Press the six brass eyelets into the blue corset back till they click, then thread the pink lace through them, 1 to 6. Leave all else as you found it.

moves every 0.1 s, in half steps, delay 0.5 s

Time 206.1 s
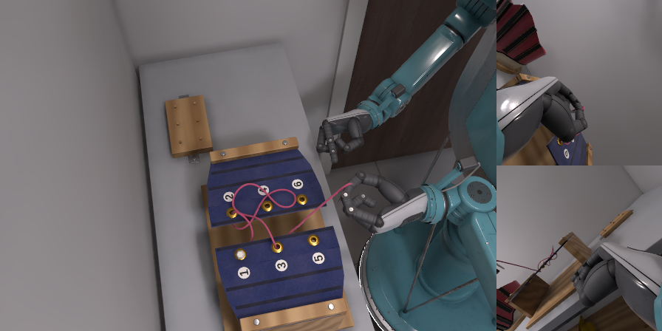C559 R545720386479500402402500521000t521544580i518547624m506544574e628685463 L540677348416483552552500585000t516460606i520452607m507455563e611685277

L451414530504506506500e445478522
L451412528504506506500e445476524
L451412528504506506500e445474526
L451412528504506506500e445470526
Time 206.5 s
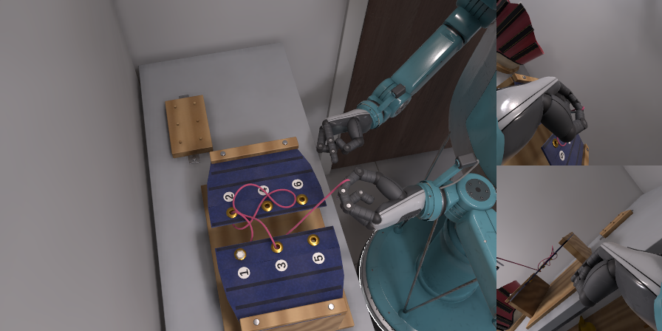C559 R546720386479500402402500521000t521544580i518547624m506544574e628685463 L536671349417481552554499584000t516460606i520452607m507455563e607684279

L451412528504506506500e447466528
L451412528504506506500e449462530
L451412528504506506500e449458530
L451412528504506506500e451456532
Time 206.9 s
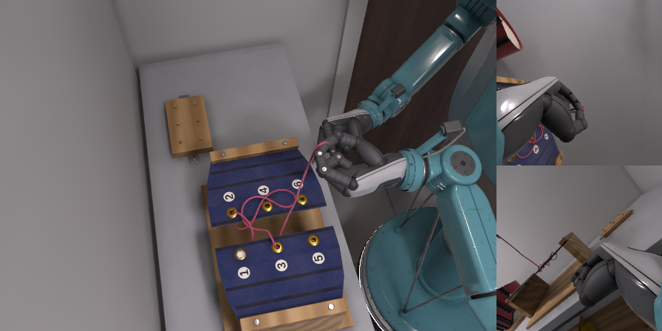C559 R546720386479500402402500521000t521544580i518547624m506544574e628685463 L526653356420475555557499582000t516460606i520452607m507455563e596680284

L453412528504506506500e453454532
L453412528504506506500e455450534
L451412528504506506500e459448533
L451412528504506506500e459442533
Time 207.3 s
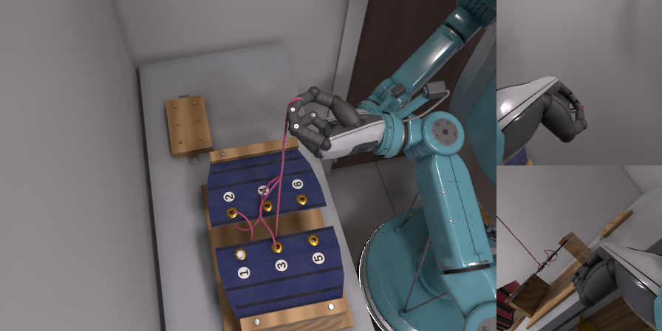C559 R546720386479500402402500521000t521544580i518547624m506544574e628685463 L516634362424470558561499579000t516460606i520452607m507455563e585672290

L451412530504506506500e455420522
L451410530504506506500e454394512
L453410528504506506500e460382509
L459420523504506506500e472392511
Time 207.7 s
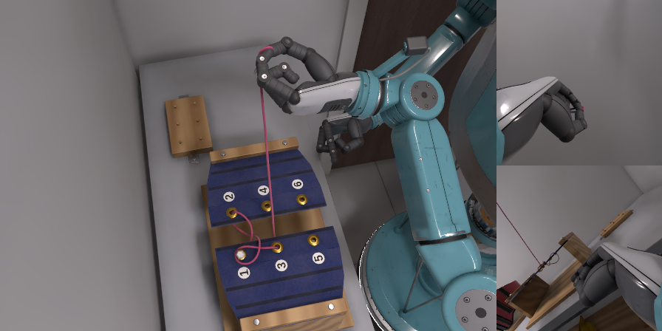C559 R545720386479500402402500521000t521544580i518547624m506544574e628685463 L507618367427466560564499577000t516460606i520452607m507455563e577664295

L467438521e482408511
L476482513498502498500e492434496
L488530502492500494500e497462484
L488574492488498488500e503500478
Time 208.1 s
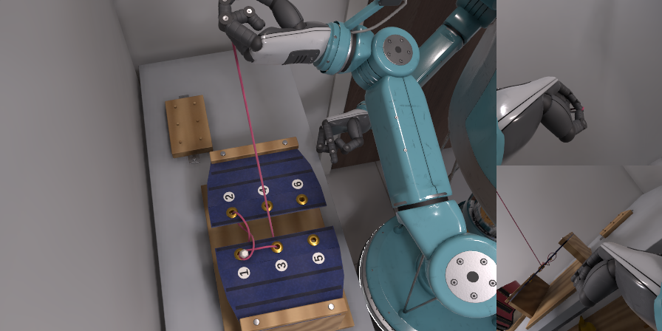C559 R545720386479500402402500521000t521544580i518547624m506544574e628685463 L495597374432460562567499574000t516460605i520452607m507455563e567642301

L485604485485498483500e507538478
L485616483485498483500e511564482
L487616484483498483500e513568486
L488612486483498483500e514554490
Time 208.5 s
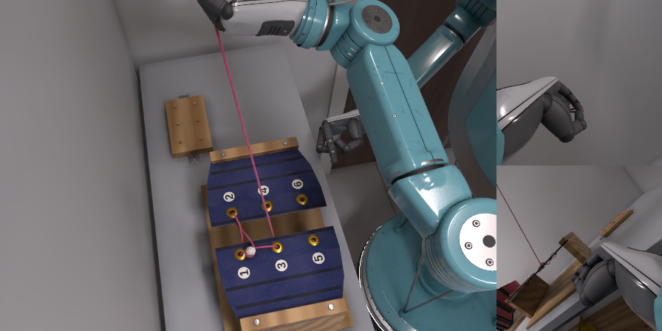C559 R545720386479500402402500521000t521544580i518547624m506544574e628685463 L490594376433461563569500573000t515460606i520452607m507455563e564628301

L486610487485496483500e512540492
L486610487485496485500e512536494
L486610487485498485500e514544498
L487606484485498483500e518550499
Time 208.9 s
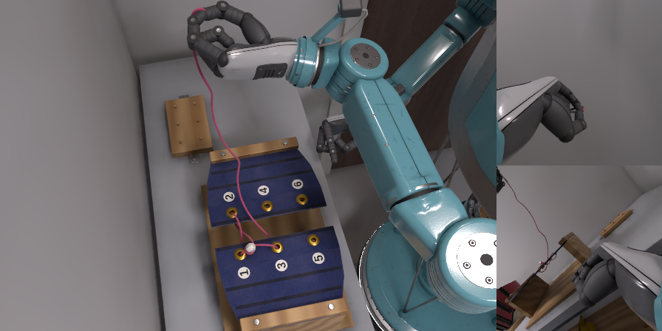C559 R545720386479500402402500521000t521544580i518547624m506544574e628685463 L487617373428476565567499574000t515460606i520452607m507455563e566639297

L489608482485496483500e518544499
L499606476485496483500e516534491
L511602468483498481500e523538479
L527594457481502479500e531540459
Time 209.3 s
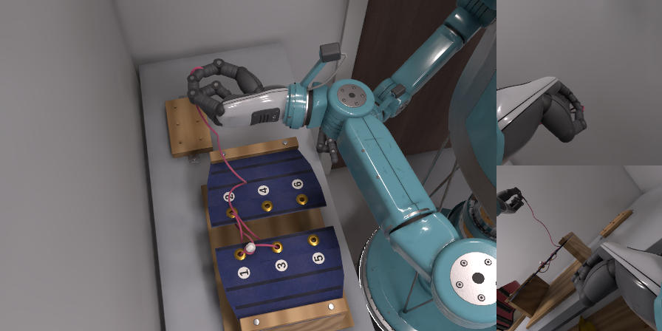C559 R545720386479500402402500521000t521544580i518547624m506544574e628685463 L484640370425491566566500575000t515460606i520452607m507455563e569648296

L540584449481506479500e534528439
L552568442481508479500e531510425
L558552440483506481500
L552538448485506485500e538512439
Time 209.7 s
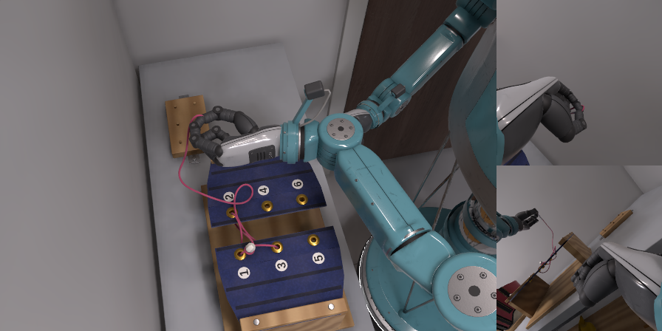C559 R545720386479500402402500521000t521544580i518547624m506544574e628685463 L483663365423508564564500577000t515460606i520452607m507455563e573656294

L541528463490506488500e547536460
L521514479e535534483
L508506492498500496500e516516495
hold
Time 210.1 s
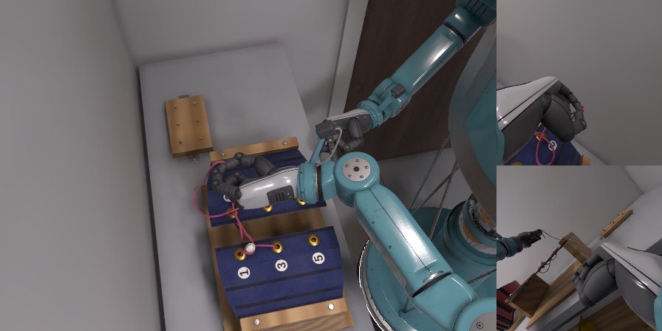C559 R545720386479500402402500521000t521544580i518547624m506544574e628685463 L492677355428525565567500574000t515460606i520452607m507455563e578660284

L500500502500500500500
hold
hold
hold
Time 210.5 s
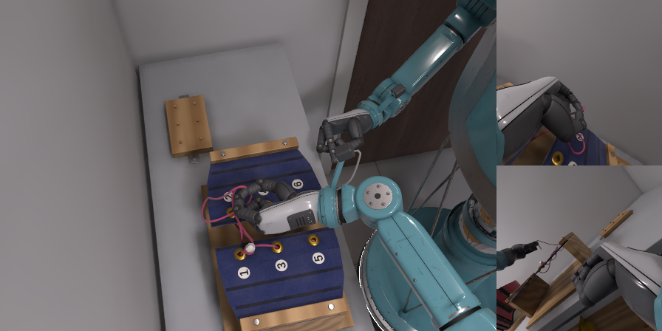C559 R546720386479500402402500521000t521544580i518547624m506544574e628685463 L499682348432534565569500572000t515460606i520452607m507455563e586665275

L504504504500488500500
L510508506500474500500
L514510510500466500500e504540556
L516512509500466500500e510548564
L516514509500466500500
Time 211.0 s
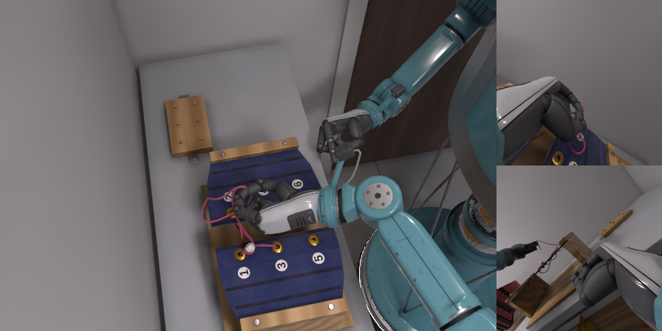C559 R545720386479500402402500521000t521544580i518547624m506544574e628685463 L499683348432535565569500572000t515460606i520452607m507455563e587665275

L514514508500464502500
L514512510500464502500
L514512510500464500500
L514512510500464500500
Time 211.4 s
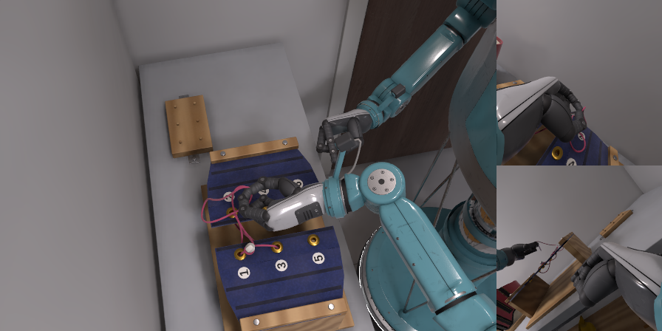C559 R545720386479500402402500521000t521544580i518547624m506544574e628685463 L501684349422535552555500583000t515460606i520452607m507455563e588672285

L514512510500466500500
L512512510500468500500e490492560
L510510508500470500500e488486556
L508508506500474500500e494490550
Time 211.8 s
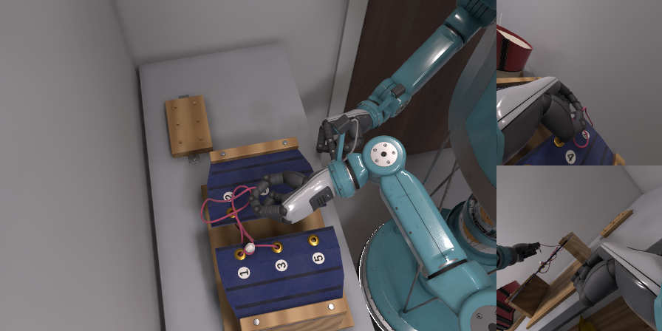C559 R545720386479500402402500521000t521544580i518547624m506544574e628685463 L503687350412534534536500593000t515460606i520452607m507455563e588677295

L508508504500480500500
L504504502
L502502502500496498500
L500500500
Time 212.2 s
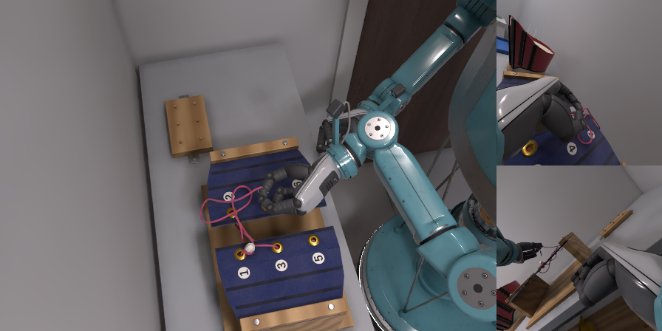C559 R546720386479500402402500521000t521544580i518547624m506544574e628685463 L506689351407534511512500599000t515460606i520452607m507455563e588678308

hold
hold
hold
hold
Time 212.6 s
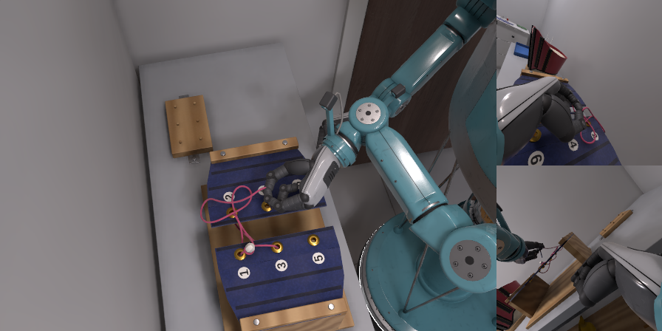C559 R545720386479500402402500521000t521544580i518547624m506544574e628685463 L508691351406534498498500600000t515460606i520452607m507455563e587677317

hold
hold
hold
hold
